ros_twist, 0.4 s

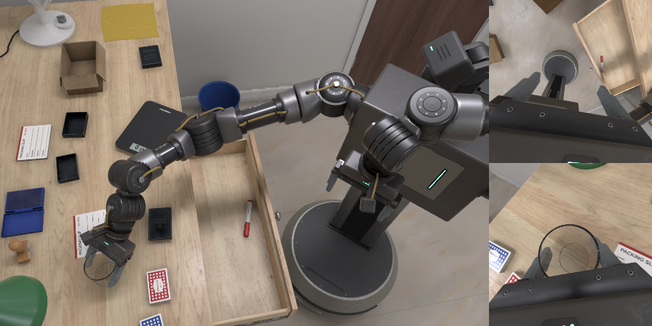R 771 -529 206, 67 0 -74, 0 -100 0, 77. L 381 -70 524, 0 0 -100, 0 -100 0, 110. Camera 861 -81 1276, -47 -26 -84, -56 83 5

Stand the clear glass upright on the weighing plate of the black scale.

right_twist: {linear: {x: -0.112, y: -0.053, z: 0.083}, angular: {x: 0.00, y: 0.00, z: 0.00}}
right_gripper: {position: 0.072}
left_twist: {linear: {x: 0.000, y: 0.000, z: 0.000}, angular: {x: 0.00, y: 0.00, z: 0.00}}
left_gripper: {position: 0.110}
